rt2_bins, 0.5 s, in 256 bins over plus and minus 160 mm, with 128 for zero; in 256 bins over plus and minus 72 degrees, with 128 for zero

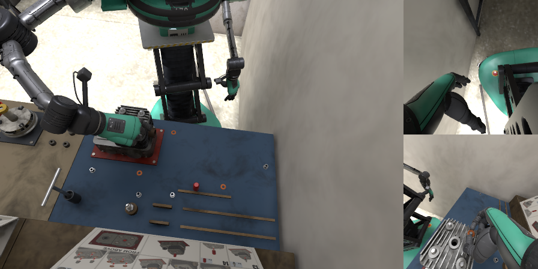R 422 -197 953, -35 13 -93, 34 94 0, 6, tips 18 31 107, 18 61 108, 6 44 67, -10 41 60, -21 40 54. L 73 212 636, -60 -27 -76, -63 -43 65, 96, tips 15 12 123, 21 -106 124, 4 -106 125, -13 -107 122, -28 -104 102. Base. Camera 779 -118 1522, -46 16 -87, 23 97 6

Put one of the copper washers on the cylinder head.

0 128 128 123 128 128 128 238 128 125 129 128 132 129 128 128 128 128 128 128 128 127 128 128 128 128 128 128 128 0 128 128 128 128 128 128 128 128 128 128 128 128 128 128 128 128 128 128
